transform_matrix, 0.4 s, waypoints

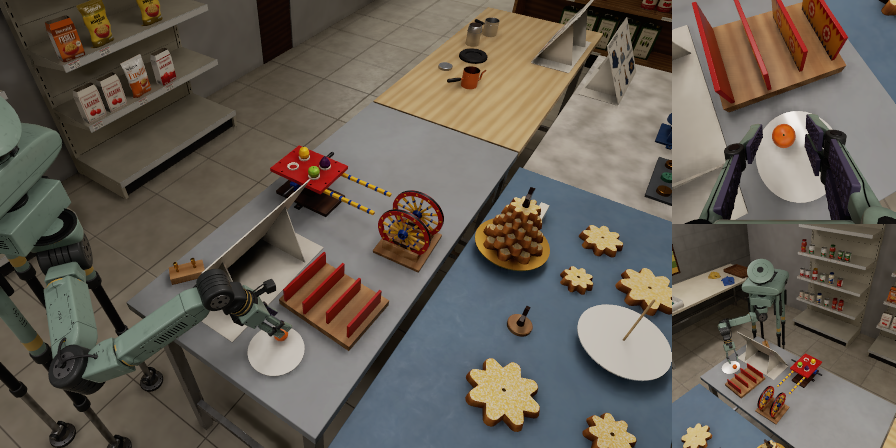R 818 -56 92, 39 33 -86, 65 -76 0, 52. Base. Camera 1090 -729 1140, -12 70 -70, 99 17 0
matrix: 0.655 0.646 0.393 0.818 0.554 -0.764 0.332 -0.056 0.514 0.001 -0.858 0.092; gripper: 0.052
base: 0.000 0.000 0.000

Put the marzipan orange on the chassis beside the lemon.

matrix: 0.655 0.645 0.393 0.818 0.554 -0.764 0.331 -0.056 0.514 0.001 -0.858 0.036
